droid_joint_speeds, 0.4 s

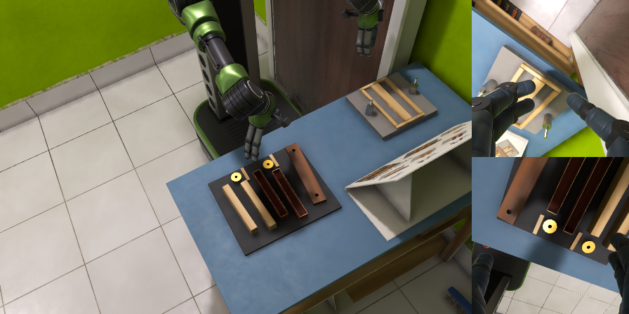R joints 7 28 56 34 -104 59, 598 -221 164, 2 0 -100, 45 -89 1, 126, tips 0 -75 146, 12 74 147, -12 74 147. L joints -6 0 92 -34 -104 -56, 466 245 147, 19 1 -98, -48 87 -8, 34, tips 0 27 145, 12 -25 147, -12 -25 147. Torso joints 816. Base. Camera 1230 -549 1122, -53 19 -82, 49 87 -11

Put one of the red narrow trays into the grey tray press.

[0.00, 0.00, 0.00, 0.00, 0.00, 0.00, 0.00, 0.000, 0.000, 0.000, 0.000, 0.000, 0.000, 0.000, 0.000, 0.000, 0.00, -0.01, 0.02, 0.00, -0.01, 0.00, 0.72, 0.000, 0.000, 0.000, 0.000, 0.000, 0.000, 0.000, 0.000, 0.000, 0.000, 0.000, 0.000, 0.000]
